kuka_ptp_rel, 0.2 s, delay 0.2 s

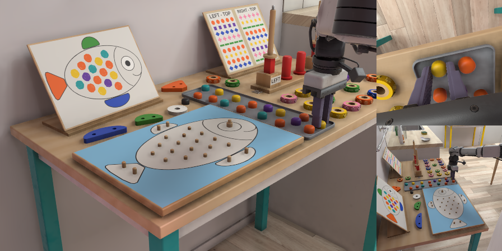R joints -37 93 104 85 86 76 121, 814 -41 793, 1 1 -100, -20 98 0, 23. Torso joints 605. Base. Camera 142 730 1200, 79 -48 -40, -52 -85 -1

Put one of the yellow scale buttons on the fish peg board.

PTP_REL {A1 -0.22, A2 0.87, A3 -0.72, A4 0.37, A5 -0.72, A6 0.77, A7 -0.01}
GRIP(0.0)
